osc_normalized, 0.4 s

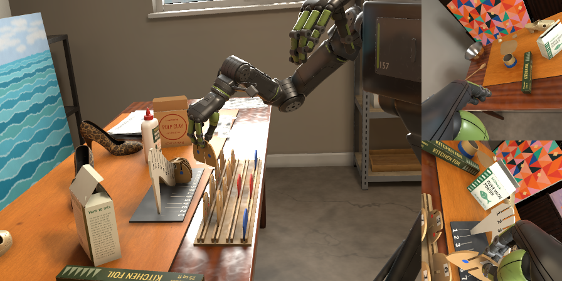R 515 -299 192, 9 -19 -98, 97 22 5, 0, tips 14 38 124, 24 52 126, 6 54 125, -10 42 56, -22 41 52. L 444 184 484, 0 0 -100, -100 0 0, 96, tips 15 12 123, 21 -106 124, 4 -106 125, -13 -107 122, -28 -104 102. Base. Camera 967 943 625, -34 -89 -31, -92 38 -8

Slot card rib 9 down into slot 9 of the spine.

[0.193, -0.432, 0.087, 0.007, -0.012, 0.650, 1.00, 0.000, 0.000, 0.000, 0.000, 0.000, 0.000, 0.000, 0.000, 0.000, 0.001, 0.014, -0.008, 0.000, 0.000, 0.000, 0.000, -0.005, 0.001, 0.000, 0.000, 0.000, -1.00, 0.000, 0.000, 0.000, 0.000, 0.000, 0.000, 0.000, 0.000, 0.000, 0.000, 0.000, 0.000, 0.000, 0.000, 0.000, 0.000, 0.000, 0.000]
